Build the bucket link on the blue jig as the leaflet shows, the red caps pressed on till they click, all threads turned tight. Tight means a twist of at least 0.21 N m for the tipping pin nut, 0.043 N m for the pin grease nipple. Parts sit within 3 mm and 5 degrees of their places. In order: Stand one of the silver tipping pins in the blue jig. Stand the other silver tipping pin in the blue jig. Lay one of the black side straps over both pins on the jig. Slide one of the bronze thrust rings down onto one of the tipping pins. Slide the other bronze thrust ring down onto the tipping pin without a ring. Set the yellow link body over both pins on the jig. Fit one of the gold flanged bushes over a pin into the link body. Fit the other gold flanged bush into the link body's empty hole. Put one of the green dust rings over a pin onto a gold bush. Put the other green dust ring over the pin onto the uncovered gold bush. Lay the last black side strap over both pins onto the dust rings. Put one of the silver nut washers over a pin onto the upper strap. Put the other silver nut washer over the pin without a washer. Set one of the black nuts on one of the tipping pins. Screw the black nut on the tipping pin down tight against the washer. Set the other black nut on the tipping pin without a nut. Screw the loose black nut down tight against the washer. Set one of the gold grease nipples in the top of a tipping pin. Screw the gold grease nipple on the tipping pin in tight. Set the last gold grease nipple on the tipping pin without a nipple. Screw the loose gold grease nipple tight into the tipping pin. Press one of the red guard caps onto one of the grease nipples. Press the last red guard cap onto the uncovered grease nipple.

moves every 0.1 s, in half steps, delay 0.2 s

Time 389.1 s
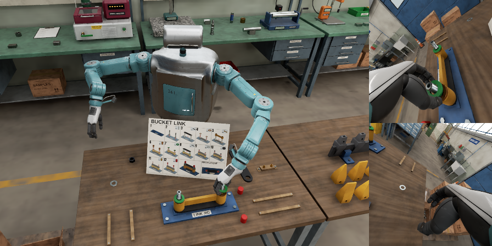C539 R390732518500600499477499403057t515511624i524583626m507583625e369691610 L548751443498600502577500564040t515483624i524428625m506429625e599693519

L494502497510500485500
L493502496513500485500
L496504496512500486500
L497506497509500489500
L499508499506500492500m500508498
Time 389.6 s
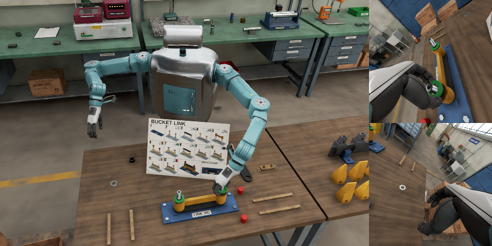C539 R390732518500600499477499403057t515511624i524583626m507583625e369691610 L547751443508599510576487563040t515483624i524428625m506429625e592691515

L499508499504500493500
L500506500503500494500
L503502503501500499500
L504500504498500504500
L506500506496500507500
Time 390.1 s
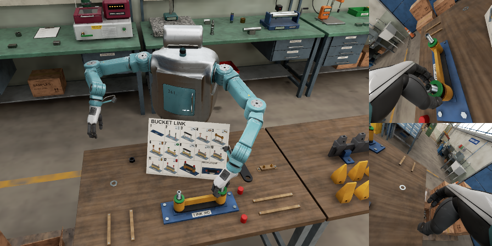C539 R390732518500600499477499403057t515511624i524583626m507583625e369691610 L547753443514598514576481562040t515483624i524428625m506429625e589691514

L506502503491500508500
L506504503490500513500
L506506503488500514500
L503508503488500514500
L501508501491500511500
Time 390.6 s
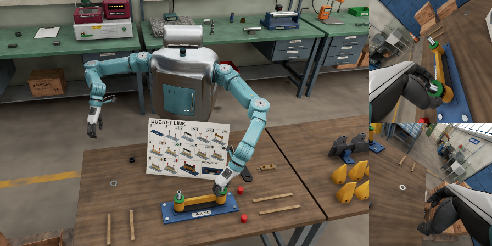C539 R390732518500600499477499403057t515511624i524583626m507583625e369691610 L547753443504600507577493563040t516483624i524427625m507428625e595693517

L503504500
L500502500497500503500
hold
L500500500500500500500
Le499492499
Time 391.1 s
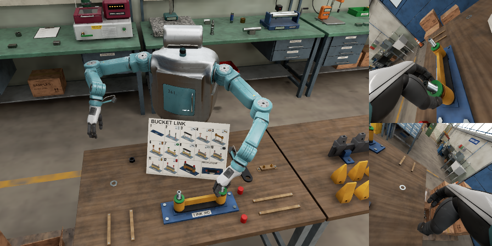C539 R390732518500600499477499403057t515511624i524583626m507583625e369691610 L547755443499600502577500564040t516483624i524428625m507428625e598695519

hold
L501500499
hold
hold
hold
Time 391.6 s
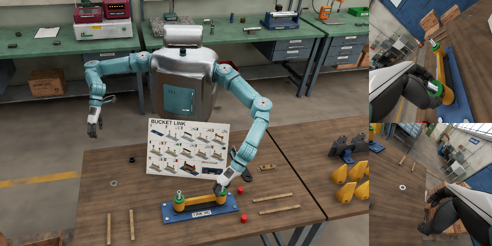C539 R390732518500600499477499403057t515511624i524583626m507583625e369691610 L547755443499600502577499564040t516483624i524427625m507429625e598694519

L500506500
L500510500
L500510500
hold
hold
hold
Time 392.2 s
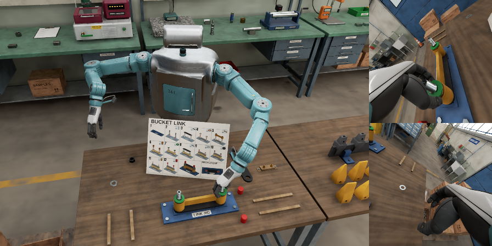C539 R390732518500600499477499403057t515511624i524583626m507583625e369691610 L547756443499600502577499564040t516483624i524428625m507429625e597694519

Lt500492499i500505499m500504499
Lt500499500i500501500m500501500
Lt500501500i500499500m500499500
Lt500501500i500498500m500498500
Lt500502500i500498500m500498500
Lt500502500i500497500m500497500
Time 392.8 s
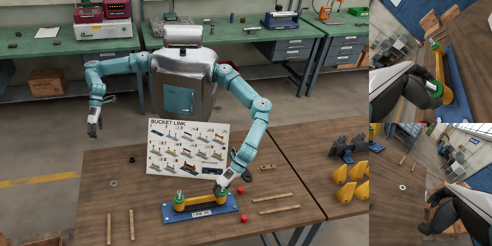C539 R390732518500600499477499403057t515511624i524583626m507583625e369691610 L547756443499600502577499564044t516485624i524426626m507427626e597694519

Lt500508500i499491500m500490500
Lt500506500
Lt500503500
hold
L500494500
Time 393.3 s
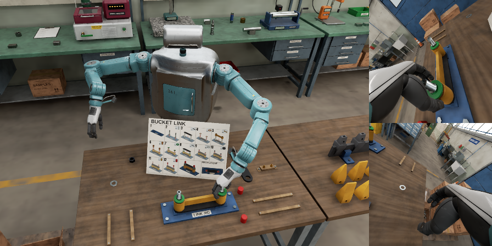C539 R390732518500600499477499403057t515511624i524583626m507583625e369691610 L547756443499600502577499564059t516491624i524417626m507417626e597694519

L500482500
L500462500
L500442500
L500426500t499503500i500496500m500496500
L501420501
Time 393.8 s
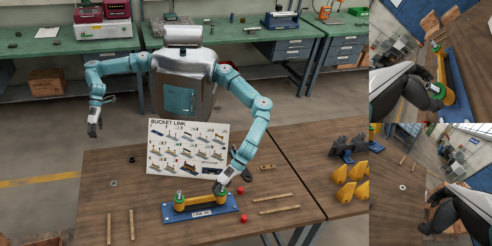C539 R390732518500600499477499403057t515511624i524583626m507583625e369691610 L547749443499600502577499564059t516491624i524416626m507416626e599692519

L517434512500508500500
L543460531500518500500t500501500
L547480535500520500500
L528492520
L504500504500504500500
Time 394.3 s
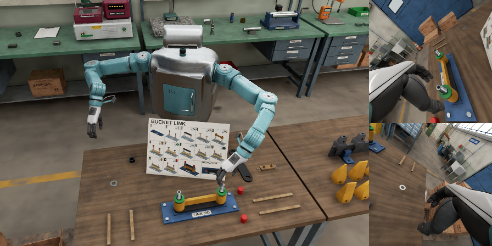C539 R391732518500600499477499403057t515511624i524583626m507583625e369691610 L554735448499600502583500556066t515494624i524413626m507413626e605687523

L499502499
hold
hold
hold
Le497518500
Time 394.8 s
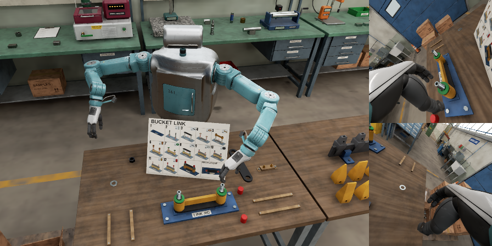C539 R390732518500600499477499403057t515511624i524583626m507583625e369691610 L555735448499600502584500555066t515494624i524413626m507413626e605687523

Le496534501
Le493536498
Le492532500
Le490532498
Le487534498
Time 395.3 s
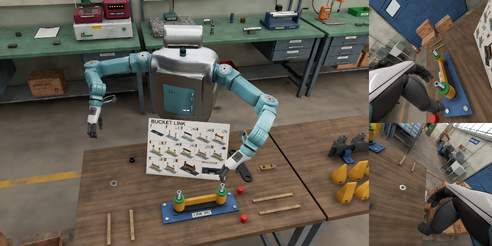C539 R390732518500600499477499403057t515511624i524583626m507583625e369691610 L555735448499600502584500555066t515494624i524413626m507413626e604694523

Le484536498
Le482536498
Le480538497
Le477538497
Le473536495
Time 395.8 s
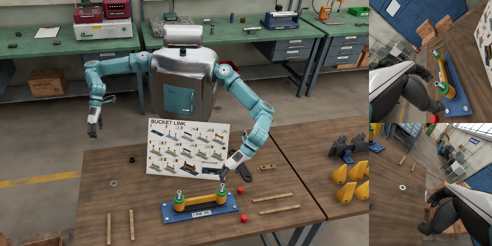C539 R390732518500600499477499403057t515511624i524583626m507583625e369691610 L555735448499600502584500555066t515494624i524413626m507413626e600703523

Le470534495
hold
hold
L500500500
hold
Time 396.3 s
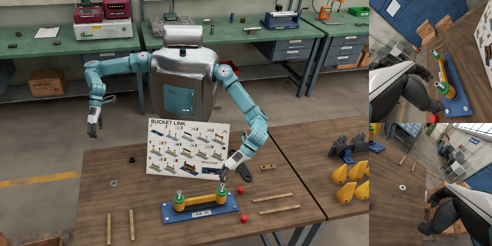C539 R390732518500600499477499403057t515511624i524583626m507583625e369691610 L555735448499600502584500555066t515494624i524413626m507413626e595710523

hold
L523500539
L549502577500502500500
L560508598500504500500
L554518597501504501500e580504589
L549536592501506501500
L546550586501508501500
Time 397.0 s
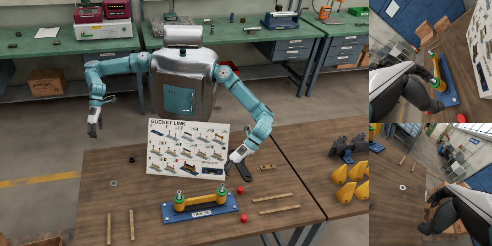C539 R391732518500600499477499403057t515511624i524583626m507583625e369691610 L564736463500600501585500553066t515494624i524413626m507413626e612711538

L545564579501510499500
L542572573501512499500e525520578
L541574572500512500500
L539576573500512500500
L532572574501516499500
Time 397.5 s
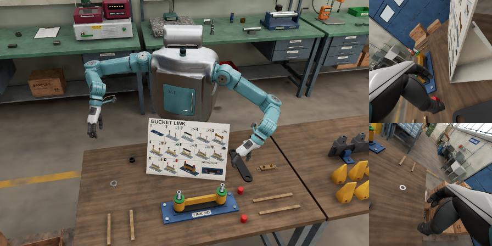C539 R390732518500600499477499403057t515511624i524583626m507583625e369691610 L576751484499600501589500546066t515494624i524413626m507413626e622715561

L521564574501520499500
L504548565501520499500
L493534556501520499500
L489520541499516499500
L491512525500512500500
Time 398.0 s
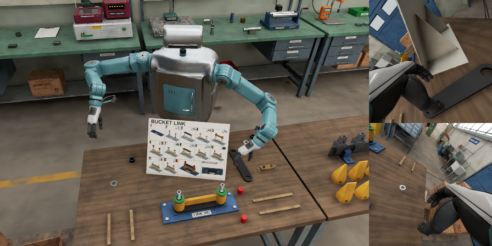C539 R390732518500600499477499403057t515511624i524583626m507583625e369691610 L582767502500600500595500532066t515494624i524413626m507413626e622722576

L494504511
hold
hold
L500500500
hold
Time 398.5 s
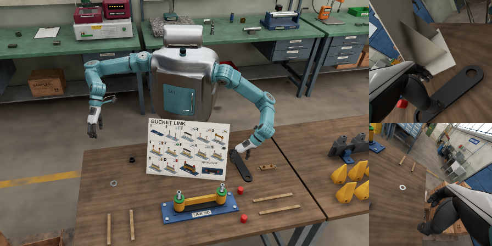C539 R390732518500600499477499403057t515511624i524583626m507583625e369691610 L580769507500600500597500525066t515494624i524413626m507413626e622722578

hold
L506514503
L511528503499500499500
L511540503
L508544503
L504538502
L500526500
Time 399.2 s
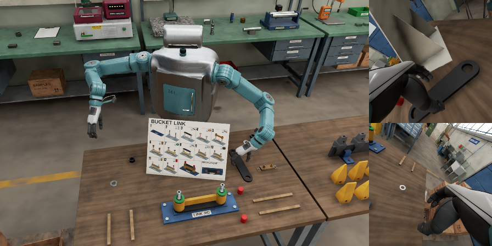C539 R390732518500600499477499403057t515511624i524583626m507583625e369691610 L582776508500600500597500525066t515494624i524413626m507413626e620724580

L500512500
hold
Lt500495500i500504500m500505500
hold
hold
Lt500495500i500505500m500505500
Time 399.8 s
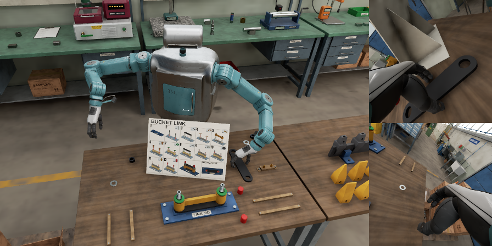C539 R390732518500600499477499403057t515511624i524583626m507583625e369691610 L582779508500600499597500525064t515493624i524413626m507414625e620725580

Lt500495500m500505500
hold
Lt500495500i500505500m500505500
Lt500495500m500505500
Lm500505500
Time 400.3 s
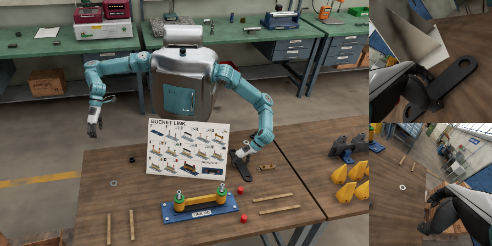C539 R390732518500600499477499403057t515511624i524583626m507583625e369691610 L582779508500600499597500525057t515490624i524415625m507421625e620725580

Lt500495500i500505500m500505500
Lt500495500i500505500m500499500
Lt500495500i500505500
Lt501500500i500505500
hold
Li500505500
Li500505500
Li500505500
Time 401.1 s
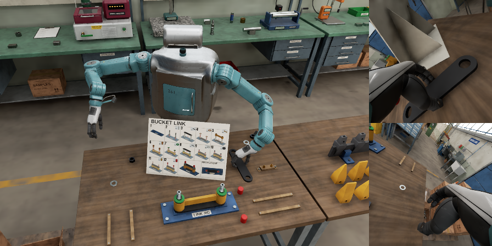C539 R390732518500600499477499403057t515511624i524583626m507583625e369691610 L582779508500600499597500525051t515488624i524420626m507423625e620725580

Li500505500
Li499505500
Li499505500
Li499506500
Li500502500
Lt501484499i499508499m499507499
Lt502469493i498515497m499514496
Lt503457487i498522495m499519494
Li499518496m499519493
Lt504459486i499520495m499522492
hold
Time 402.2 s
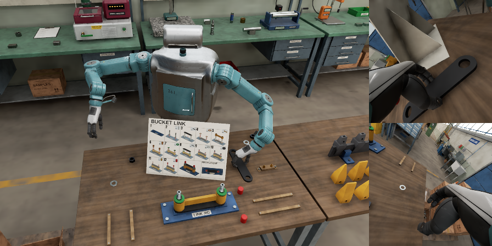C539 R390732518500600499477499403057t515511624i524583626m507583625e369691610 L583779508500600500597500525043t515483624i524425625m506425625e620725580

Li498520495
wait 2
L500492500
L500474500
L499444499
L502422496500498500500
L519418476500488500500
L539428451500476500500
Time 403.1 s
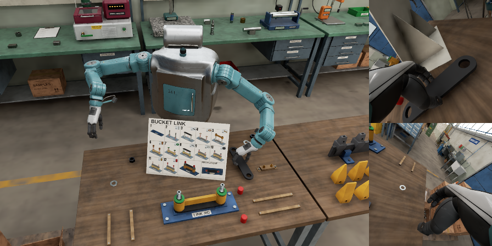C539 R390732518500600499477499403057t515511624i524583626m507583625e369691610 L583770508500600500597500526043t515483624i524425625m506425625e622722579

L552434433500466500500
L555438425500462500500
L543436420499460499500
L524434416499460499500
L499434412499462499500
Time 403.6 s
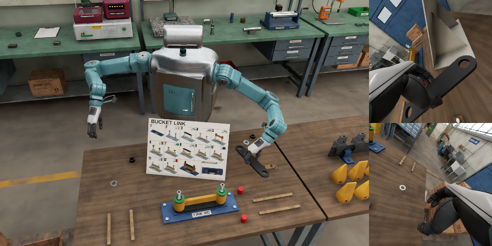C539 R391732518500600499477499403057t515511624i524583626m507583625e369691610 L594754491500600500585499552043t516483624i524425625m506425625e625715570

L478436410497464500500
L465444423497468500500
L460454438497474500500t502459486
L456460448499478501500
L447460454500474500500e481490451
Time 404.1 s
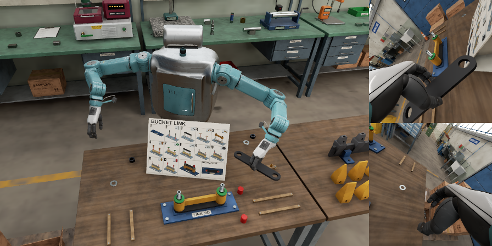C539 R390732518500600500477499403057t515511624i524583626m507583625e369691610 L589740470501600500566499575043t516483624i524425625m506425625e626701555

L435456455499470499500e466524444
L423458463497470500500
L424462476497472500500
L421468484499472501500
L415474484499470501500
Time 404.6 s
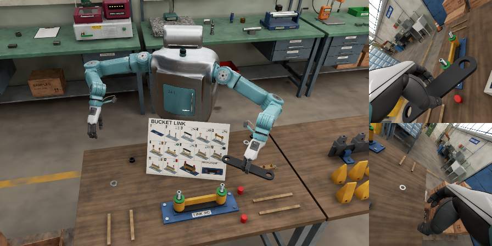C539 R390732518500600500477500403057t515511624i524583626m507583625e369691610 L573732460501600501545499589043t515483624i524425625m506425625e618704541

L406482471499466501500
L402492458500464500500
L427494467500472500500
L465494486
L496494498497498500500
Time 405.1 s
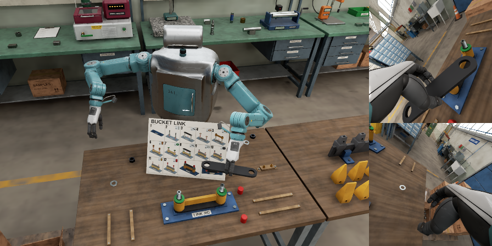C539 R390732518500600500477500403057t515511624i524583626m507583625e369691610 L550729453501600501518499598043t515483624i524425625m506425625e599711526

hold
L501494501
hold
Le517474500
Le528456501
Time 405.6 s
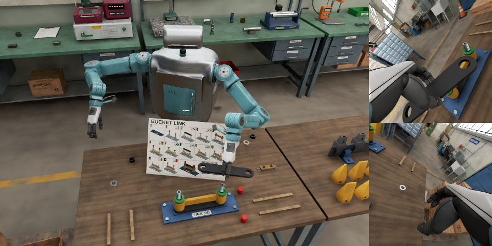C539 R390732518500600500477499403057t515511624i524583626m507583625e369691610 L550729453501600500517500599043t515483624i524425625m506425625e599711525

Le528450501
L499494501e523454501
Le520454500
Le521450502
Le518452502
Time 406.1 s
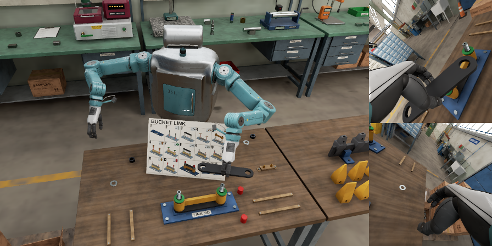C539 R390732518500600500477499403057t515511624i524583626m507583625e369691610 L550729453501600500517500599043t515483624i524425625m506425625e605700525

Le513458502
Le508462500
Le506462500
Le506462500
hold
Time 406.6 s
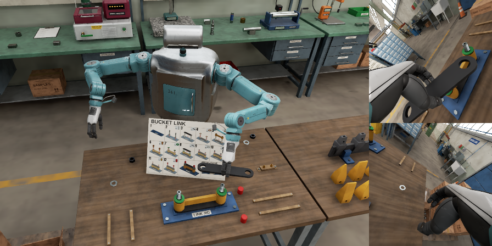C539 R390732518500600500477499403057t515511624i524583626m507583625e369691610 L550729453501600500517500599043t515483624i524425625m506425625e608689526

Le504484502
hold
hold
hold
hold
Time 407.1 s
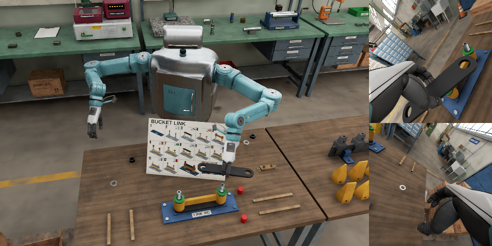C539 R390732518500600500477499403057t515511624i524583626m507583625e369691610 L550729453501600500517500599043t515483624i524425625m506425625e608685526

L464502474500484500500
L428508447500470500500
L407514437500464500500
L414514442500464500500
L427510453499470501500
L441506462497476500500
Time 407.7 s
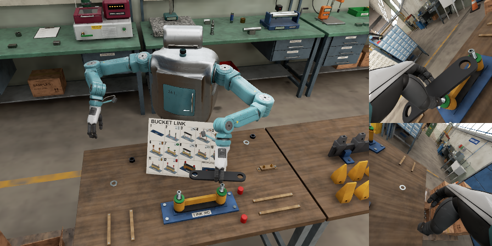C539 R390733518500600500477500403057t515511624i524583626m507583625e369691610 L536732443501600501497499600043t514483624i524425625m506425625e588687513

L458502471497484500500
L472500482499490499500
L487496493499494499500
hold
hold
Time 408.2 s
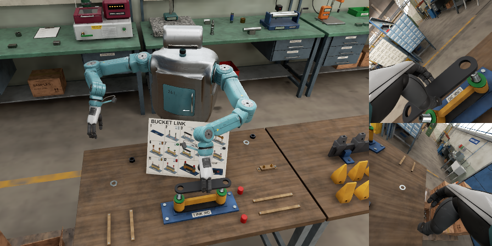C539 R390732518500600500477499403057t515511624i524583626m507583625e369691610 L524735435501600501480500598043t514483624i524425625m506425625e573689508

hold
Lt505459485m500522492
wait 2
L498504510499498501500
L497516517
L497528520500496503500e508510503
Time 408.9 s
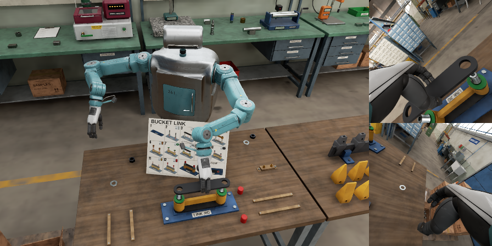C539 R390732518500600500477499403057t515511624i524583626m507583625e369691610 L524735435500600500479500598043t515483624i524425625m507425625e574689508

L497532514e506510503
L497536508e500514503
L498534504e499514501
L499528501
L499522501
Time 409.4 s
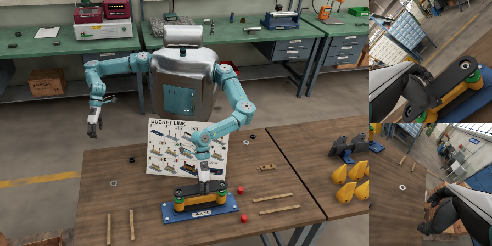C539 R390732518500600499477499403057t515511624i524583626m507583625e369691610 L523745438499600500477500597043t515483624i524425625m507425625e575693509

L499508501
hold
hold
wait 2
L500492500
hold
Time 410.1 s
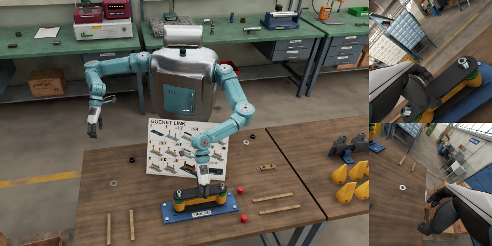C539 R390732518500600500477499403057t515511624i524583626m507583625e369691610 L523749438499600500477500597043t515483624i524425625m507425625e574694509

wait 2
L500498503499500499500
L500502503
L500506503
L500504500
hold
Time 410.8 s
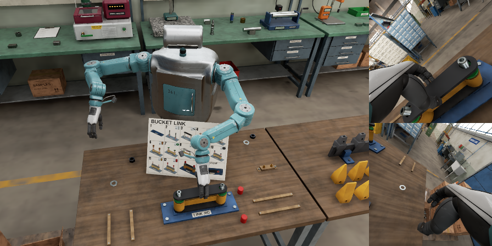C539 R390732518500600500477499403057t515511624i524583626m507583625e369691610 L523750438500600499477501597043t515483624i524425625m507425625e574695510

L501496499
Lt505459486i498519496
L503496500
L503496503
L501496504
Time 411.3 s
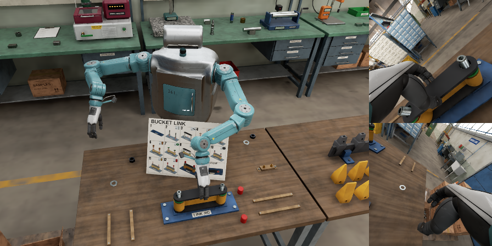C539 R390732518500600499477499403057t515511624i524583626m507583625e369691610 L523751438500600499478501597043t515484624i524425625m507425625e574696510

L497496503
L494496503
hold
L494496500
L496496498
